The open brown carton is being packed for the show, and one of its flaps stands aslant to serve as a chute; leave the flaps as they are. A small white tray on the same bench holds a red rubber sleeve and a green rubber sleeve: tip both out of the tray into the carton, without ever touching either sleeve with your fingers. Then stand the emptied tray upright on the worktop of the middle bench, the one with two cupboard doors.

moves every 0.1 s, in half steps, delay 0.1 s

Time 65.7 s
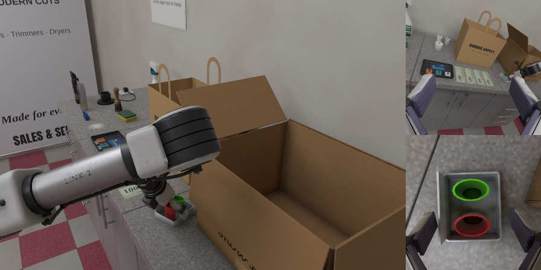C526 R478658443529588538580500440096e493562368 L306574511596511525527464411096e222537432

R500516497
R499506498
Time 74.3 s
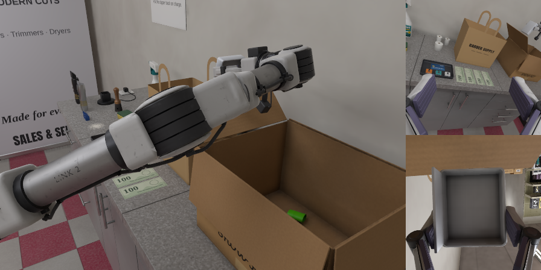C526 R519555458446525580417497445079e489551363 L307573511596511525527464411096e222537432

hold
R493496497
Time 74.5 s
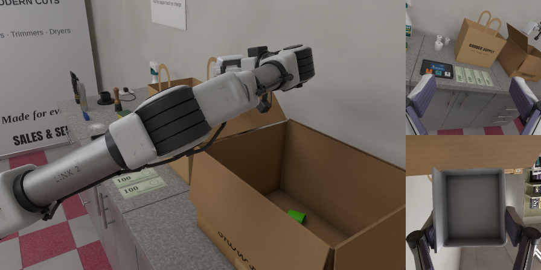C526 R519555458446525580417497444079e489551363 L307573511596511525527464411096e222537432

hold
hold
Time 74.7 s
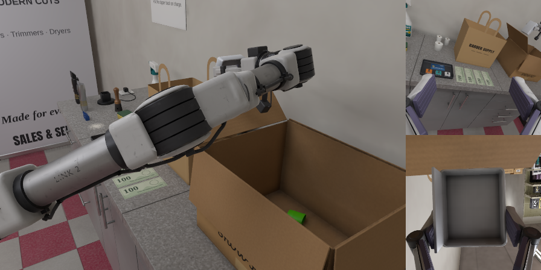C526 R518555458446525580417497444079e489551362 L307573511596511525527464411096e222537432

hold
hold
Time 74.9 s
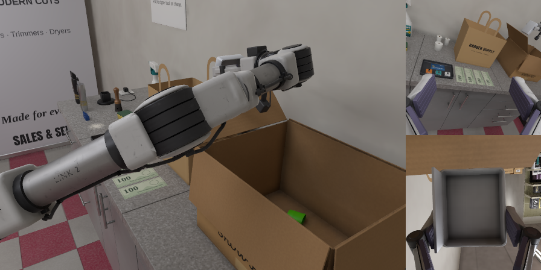C526 R518555458446525580417497444079e489551362 L307573511596511525527464411096e222537432

hold
R490490500498498497500
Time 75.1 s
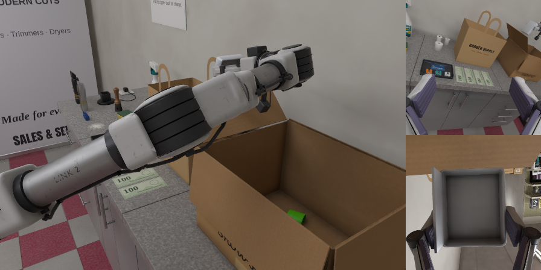C526 R518555458446525580417497444079e489551362 L307573511596511525527464411096e222537432

R480480502494494492500
R461468508488488484500
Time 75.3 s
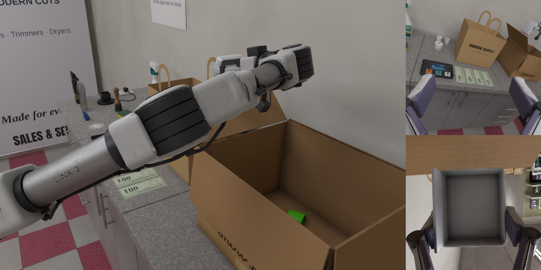C526 R518555458445526580417497444079e488551363 L307573511596511525527464411096e222537432

R443460513485482479500
R427458515483478476500
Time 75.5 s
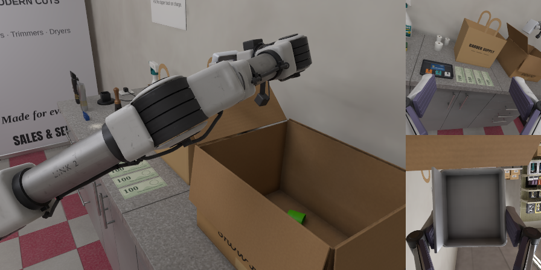C526 R515552458444531576419499441079e486547366 L307573511596511525527464411096e222537432

R417462515483476476500
R410470512484476477500
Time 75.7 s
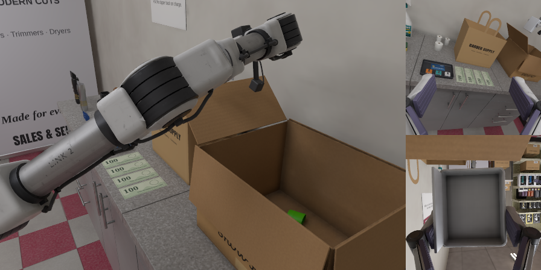C526 R507547460441541570424502435079e482541371 L307574511596511525527464411096e222537432

R408478509485476476500
R408490509489474474500
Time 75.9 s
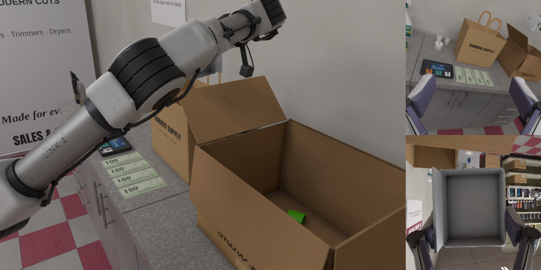C526 R498544462440551562430504428079e477535374 L306574511596511525527464411096e222537432

R408500509489474474500
R411510509489474474500
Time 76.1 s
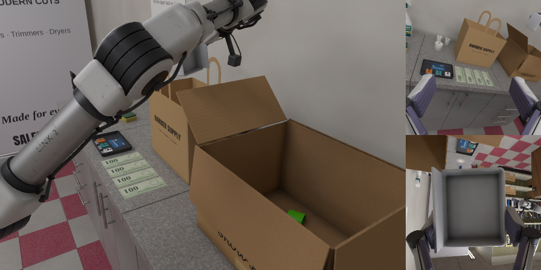C526 R489543463440559554438507422079e472530375 L306573511596511525527464411096e222537432

R415520509490474473500
R421532510493472473500
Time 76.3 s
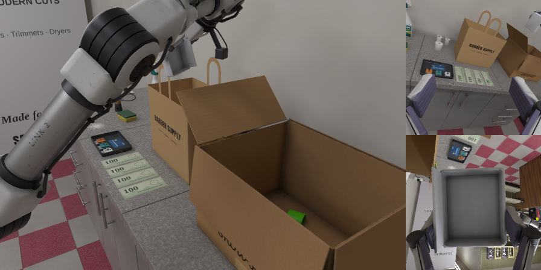C526 R479544465442567545446510416079e467525377 L306573511596511525527464411096e222537432

R428542509493474473500
R435552509493474473500
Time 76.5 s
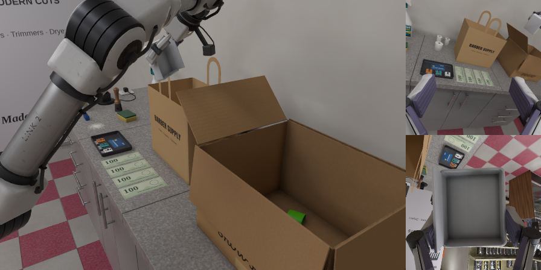C526 R471548466445574538456512411079e462521378 L306574511596511525527464411096e222537432

R441560507495474472500
R451568508498474472500
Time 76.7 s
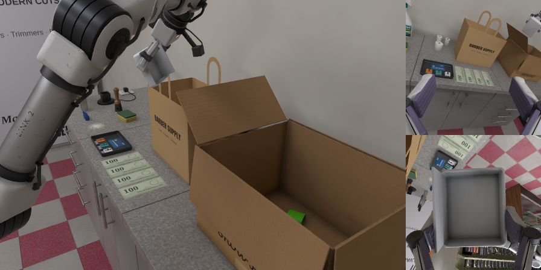C526 R463553467449581530466514407079e457518380 L306574511596511525527464411096e222537432

R459574507499476471500
R467580509498476470500
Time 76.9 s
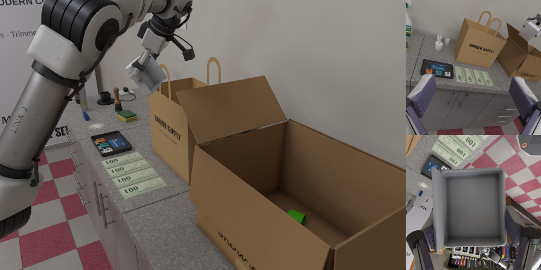C526 R458561469455586525477515404079e453516382 L306574511596511525527464411096e222537432

R474584509498476470500
R481592508499478471500
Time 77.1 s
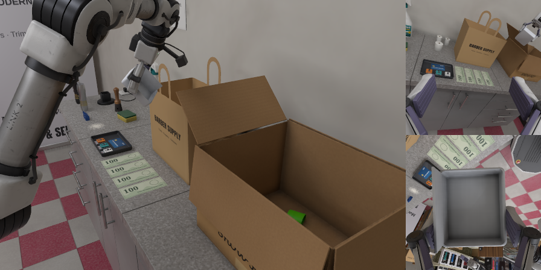C526 R454569470463591520487517402079e449514384 L306574511596511525527464411096e222537432

R489596508501478470500
R497596507502478469500
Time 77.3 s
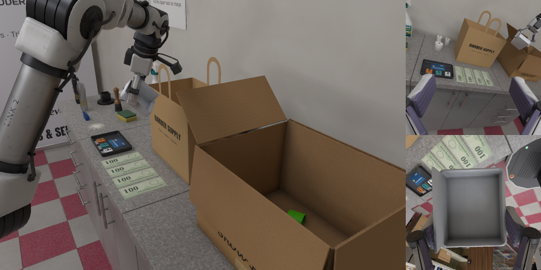C526 R452579471471594517498517401079e445513387 L306574511596511525527464411096e222537432

R503596508502478469500
R507598507502480469500
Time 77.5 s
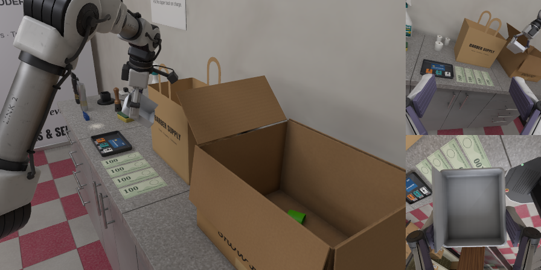C526 R451590472481597515508517402079e443513391 L306574511596511525527464411096e222537432

R512598506502482469500
R516596508502482469500
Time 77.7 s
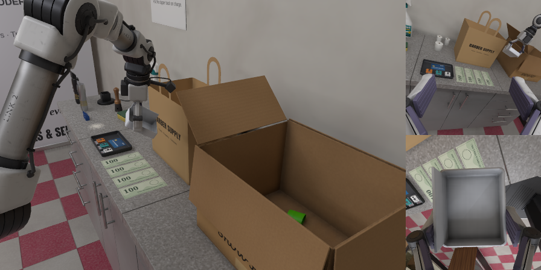C526 R452601473491599514517516403079e441514395 L306574511596511525527464411096e221537432

R520596508504482468500
R523598505504482468500
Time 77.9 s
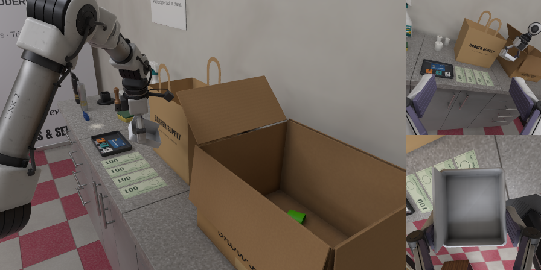C526 R453611474501599514526514404079e439516400 L306574511596511525527464411096e221537432

R526594506505482465500
R526590506505484465500
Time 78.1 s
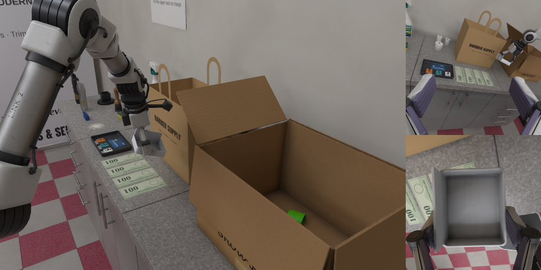C526 R456622475511598516534511407079e438518406 L306574511596511525527464411096e221537432

R526584506506484467500
R525574504505486469500
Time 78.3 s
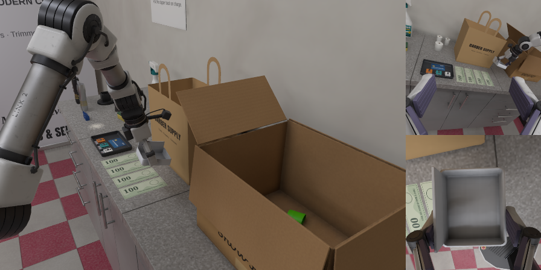C526 R459632476522596518541507409079e437522413 L306574511596511525527464411096e221537432

R522566504505488472500
R521560505504490478500
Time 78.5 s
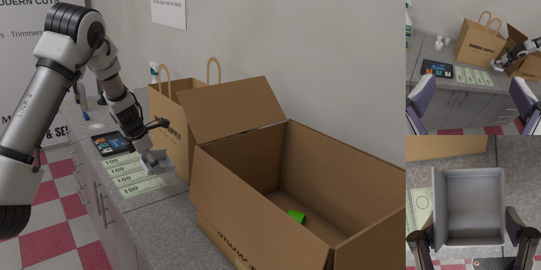C526 R461640477531593521547504412079e437526419 L306574511596511525527464411096e221537432

R520556503504494485500
R521552502
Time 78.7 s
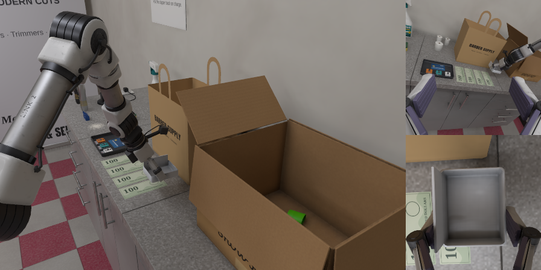C526 R463647478538590523551501414079e436531424 L306574511596511525527464411096e221537432

R520548501
R516540501
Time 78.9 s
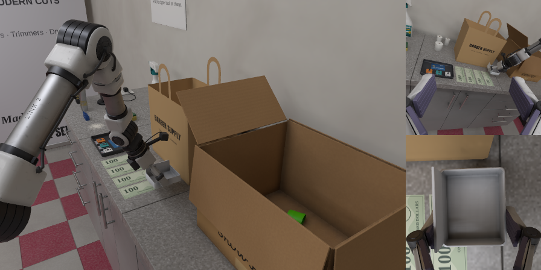C526 R465653478540588524552500414079e438535428 L306574511596511525527464411096e221537432

R512534499
R507524500
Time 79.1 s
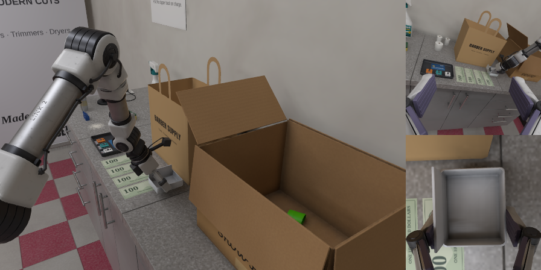C526 R466657478541588524552500414079e440539430 L306574511596511525527464411096e221537432

R503514498
R500506497
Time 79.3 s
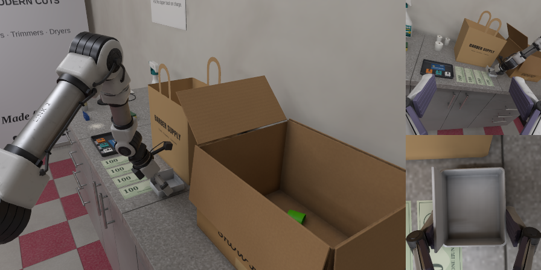C526 R467661478541588524551500414079e441541432 L306574511596511525527464411096e221537432

hold
R500500497
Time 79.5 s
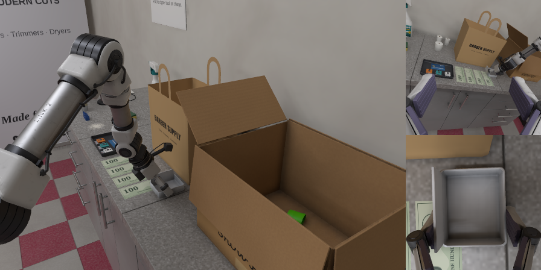C526 R467661479541588525551500414079e441542432 L306574511596511525527464411096e221537432

hold
R502500499500500500517
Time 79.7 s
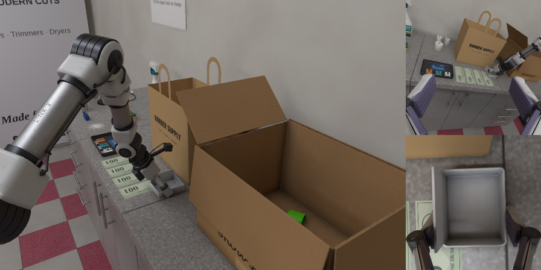C526 R467661478541588525551500414079e441542432 L306574511596511525527464411096e221537432

hold
hold
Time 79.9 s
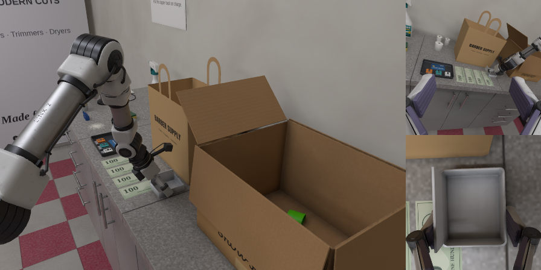C526 R467661479541588524551500414083e441542432 L306574511596511525527464411096e221537432

hold
R499496496
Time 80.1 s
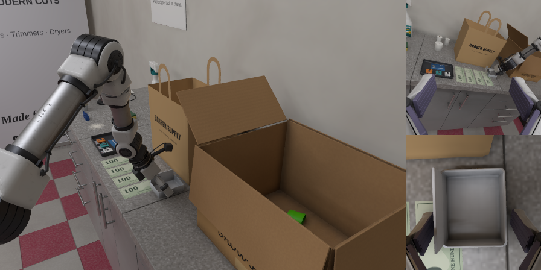C526 R467661479541588524551500414096e441542432 L306574511596511525527464411096e221537432

R498486494
R494472492
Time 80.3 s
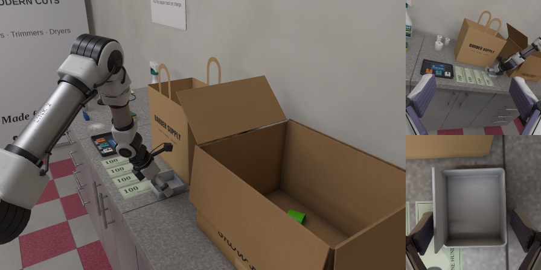C526 R467661479541588524551500414096e441542432 L306574511596511525527464411096e221537432

R487450485
R479430478
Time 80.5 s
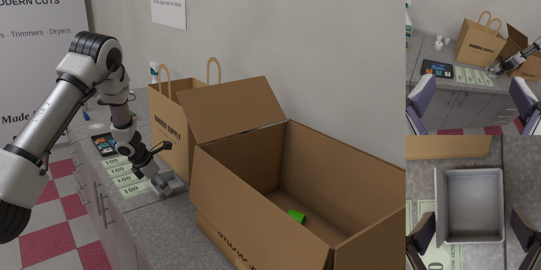C526 R467659478541588525551500414096e440539431 L306574511596511525527464411096e221537432

R473416462
R473414448
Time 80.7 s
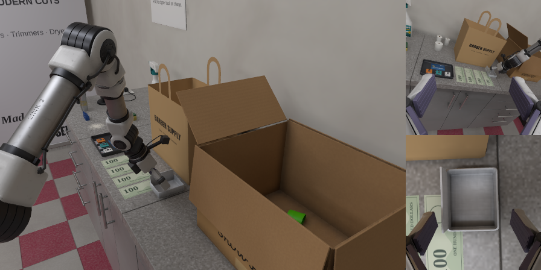C526 R464651476541588525551500414096e438533426 L306574511596511525527464411096e221537432

R473424434
R473440428
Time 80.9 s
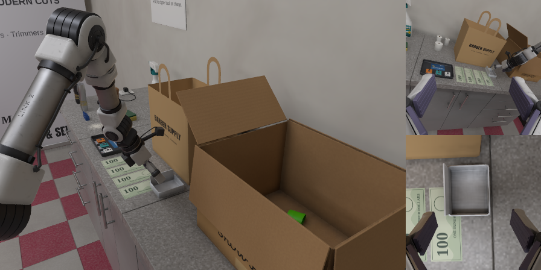C526 R461642471541588525552500414096e435526419 L306574511596511525527464411096e221537432

R482462440
R490478458
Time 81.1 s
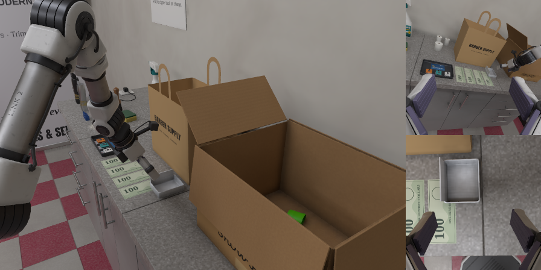C526 R458635464541588525552501414096e433519411 L306574511596511525527464411096e221537432

R495492479
R499500491
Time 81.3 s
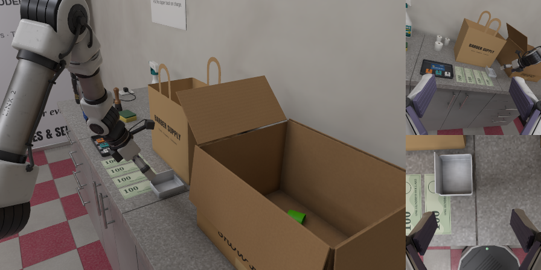C526 R457633459541588525552501414096e433516407 L306573511596511525527464411096e222537432

L500498497
hold
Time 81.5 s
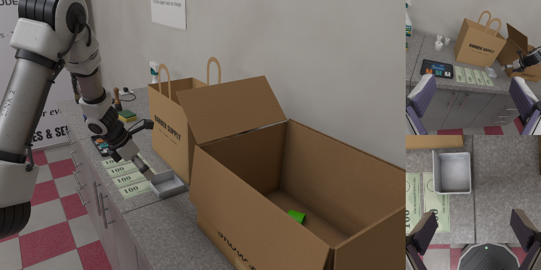C526 R456633459541588525552500414096e432516407 L306574511596511525527464411096e222537432

hold
hold
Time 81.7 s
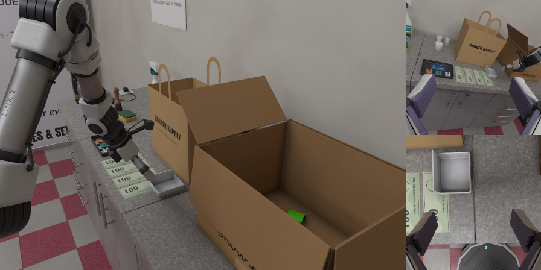C526 R456633459541588524551500414096e432516407 L306574511596511525527464411096e221537432

R503500498
R506502498
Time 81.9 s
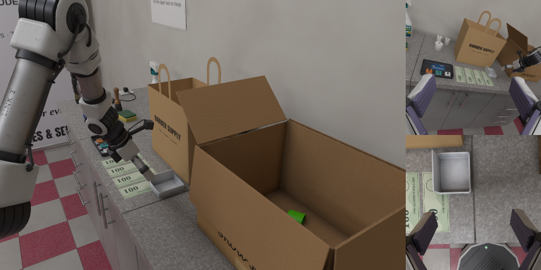C526 R456633459541588524551500414096e432516407 L306574511596511525527464411096e221537432

hold
hold
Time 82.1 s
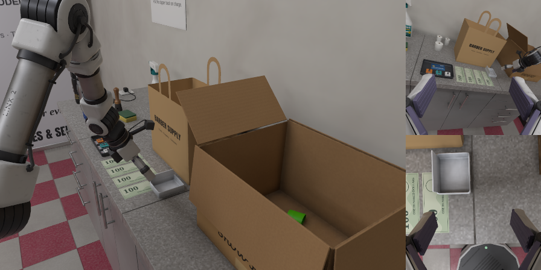C526 R457633459541588524551500414096e433516407 L306574511596511525527464411096e221537432

hold
hold
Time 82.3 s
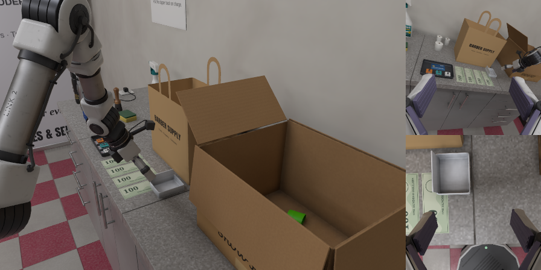C526 R457633459541588524551500414096e434516407 L306574511596511525527464411096e221537432

hold
hold
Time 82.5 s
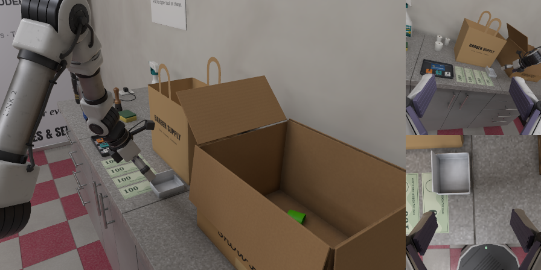C526 R457633459541588524551500414096e434516407 L306574511596511525527464411096e221537432

hold
hold
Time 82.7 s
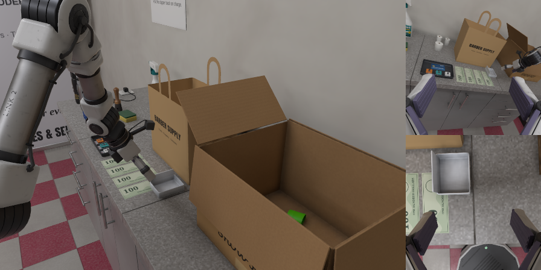C526 R457633459541588524551500414096e433516407 L306574511596511525527464411096e221537432

hold
hold
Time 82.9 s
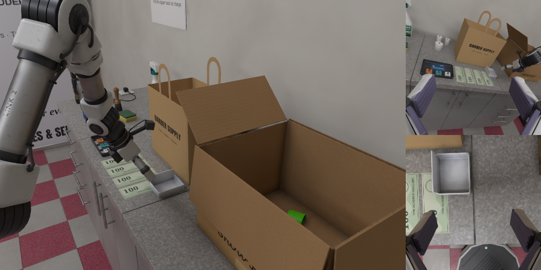C526 R457633459541588524551500414096e433516407 L306574511596511525527464411096e221537432

done
